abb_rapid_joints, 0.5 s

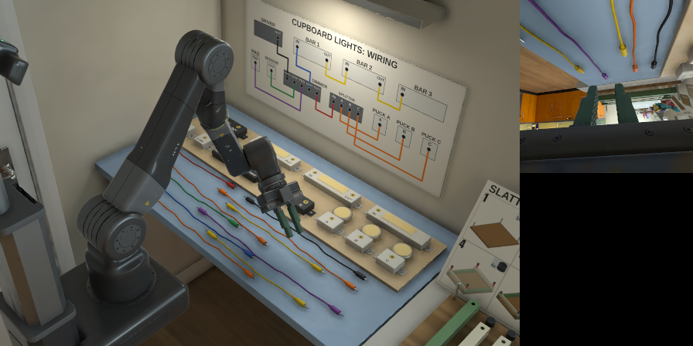R joints 0 50 106 -59 59 -29, 470 -197 105, -19 -73 -66, 97 -25 -1, 21. Torso joints 503. Camera -469 -955 1233, 57 54 -61, 69 -72 1
MoveAbsJ [0.1,49.9,105.5,-58.7,58.7,-28.6], vmax, fine, tool0;
g_MoveTo 21.0;
Set_torso [502.7];

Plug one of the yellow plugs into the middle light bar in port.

MoveAbsJ [4.2,59.1,107.6,-83.0,56.4,-15.9], vmax, fine, tool0;
